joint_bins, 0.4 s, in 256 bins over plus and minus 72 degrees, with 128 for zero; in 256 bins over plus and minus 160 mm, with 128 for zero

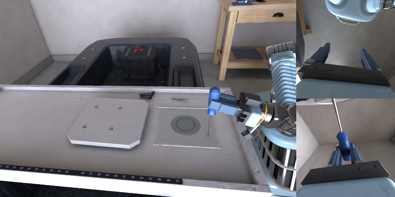R joints 23 15 8 87 57 -92 -73, 450 -642 945, -15 -97 19, 99 -16 -1, 29. L joints -69 22 -19 59 -6 115 49, 311 -31 961, 0 0 -100, 0 100 0, 94. Torso joints 240. Camera 925 -758 1298, -80 -14 -59, -13 99 -7

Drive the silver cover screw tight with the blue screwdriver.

128 144 130 102 128 109 115 0 128 128 128 129 128 128 128 255 129
